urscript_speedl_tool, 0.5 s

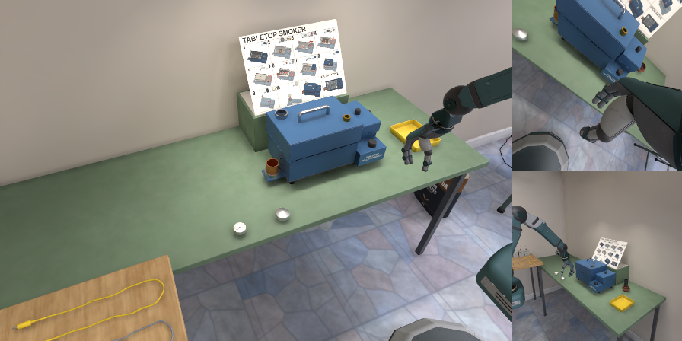R 472 718 765, 7 92 -37, -29 38 88, 53, tips 15 13 124, 23 81 125, 7 81 125. Base. Camera 960, -2 69 72, 100 3 0

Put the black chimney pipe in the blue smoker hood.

speedl(in_tool([-0.001, 0.001, 0.000, 0.00, 0.00, 0.00]), a=5)
rq_move(113)
set_thumb([0.000, 0.000, 0.000])
set_index([0.000, 0.000, 0.000])
set_middle([0.000, 0.000, 0.000])
set_base([0.143, -0.011, -0.316])
